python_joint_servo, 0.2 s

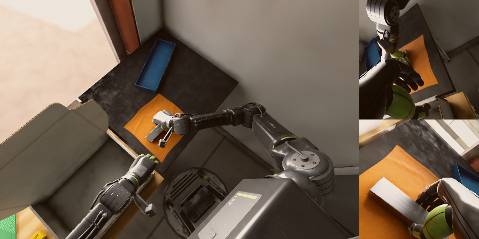R joints 39 31 -64 106 18 -73 55, 477 -82 18, 0 -1 -100, 98 18 0, 30, tips 15 23 124, 20 69 125, 4 68 125, -12 67 122, -28 65 110. L joints 86 54 -108 130 68 -39 10, 335 88 117, 0 0 -100, -31 95 0, 34, tips 15 -22 125, 21 -71 125, 4 -71 125, -12 -72 122, -28 -74 109. Torso joints 453. Base. Camera 257 48 835, 22 -26 -94, -66 -75 5
right.servo_j([0.681, 0.539, -1.116, 1.843, 0.315, -1.280, 0.954])
right.gripper.move(0.030)
right.move_thumb(0.015, 0.023, 0.124)
right.move_index(0.020, 0.069, 0.125)
right.move_middle(0.004, 0.068, 0.125)
right.move_ring(-0.012, 0.067, 0.122)
right.move_little(-0.028, 0.065, 0.110)
left.servo_j([1.498, 0.945, -1.878, 2.278, 1.183, -0.682, 0.181])
left.gripper.move(0.034)
left.move_thumb(0.015, -0.022, 0.125)
left.move_index(0.021, -0.071, 0.125)
left.move_middle(0.004, -0.071, 0.125)
left.move_ring(-0.012, -0.072, 0.122)
left.move_little(-0.028, -0.074, 0.109)
torso.move(0.453)
base.move(0.000, 0.000, 0.000)

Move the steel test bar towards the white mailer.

right.servo_j([0.681, 0.543, -1.117, 1.844, 0.322, -1.274, 0.946])
right.gripper.move(0.017)
right.move_thumb(0.015, 0.022, 0.124)
right.move_index(0.020, 0.070, 0.125)
right.move_middle(0.004, 0.069, 0.125)
right.move_ring(-0.012, 0.068, 0.122)
right.move_little(-0.028, 0.066, 0.110)
left.servo_j([1.498, 0.945, -1.879, 2.276, 1.184, -0.681, 0.180])
left.gripper.move(0.033)
left.move_index(0.021, -0.072, 0.125)
